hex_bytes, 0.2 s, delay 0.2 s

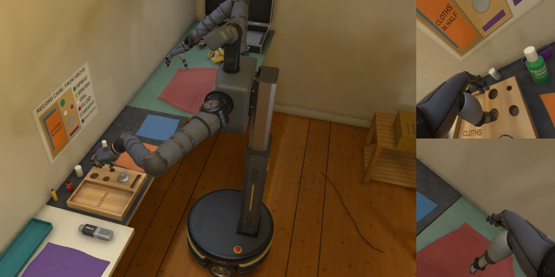R -167 1109 1956, 0 100 0, -97 0 24, 96, tips 15 -12 123, 21 106 124, 4 106 125, -13 107 122, -28 104 102. L -473 1246 1264, -18 98 -1, 98 18 -2, 47, tips 15 -16 124, 24 -78 125, 6 -78 125, -10 -40 66, -21 -39 59. Base. Camera 1343, 1 65 76, 100 -1 0

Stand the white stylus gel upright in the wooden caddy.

8008008008008008000008008008008008008008008008008008008008008008008BE67982E8337815A3809800800800800800800800800800800800800800800800800800800
